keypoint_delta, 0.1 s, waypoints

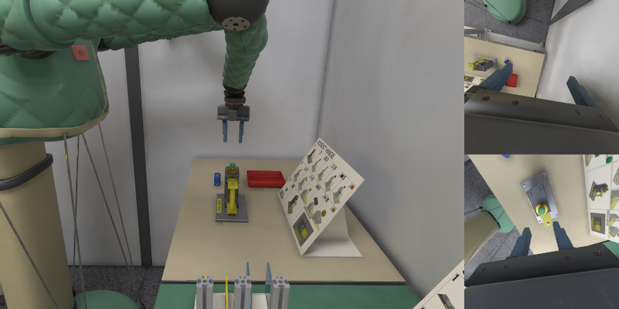R 13 315 1066, 0 100 -1, 99 0 -13, 44. L -315 -38 1564, 0 100 0, -2 0 100, 110. Base. Camera 602, 1 33 94, 100 -3 0

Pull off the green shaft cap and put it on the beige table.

R494537510499499506498499498 L500500500500499500500500500 B500500500
